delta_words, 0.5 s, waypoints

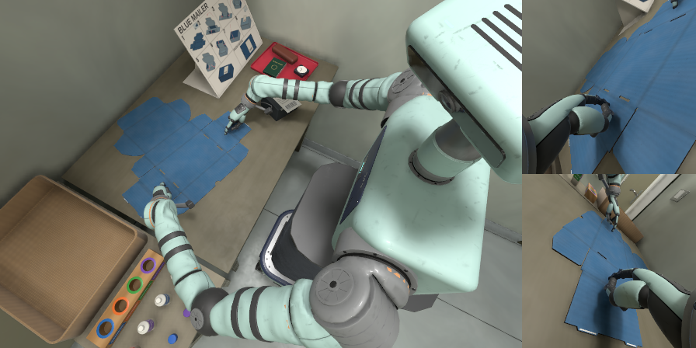R -62 820 593, -8 100 -4, -88 -9 -46, 0, tips 28 66 80, 24 93 102, 4 34 54. L -292 820 279, -5 100 8, 54 9 -84, 0, tips 28 -66 79, 24 -92 102, 4 -34 54. Base. Camera 1574, 4 91 42, 100 -5 0

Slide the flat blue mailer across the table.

R down 4 tipaway 0t500501500i500499501m500499500 L down 6 tipaway 0 open 1t500499501i500501500m500499500 B500500500
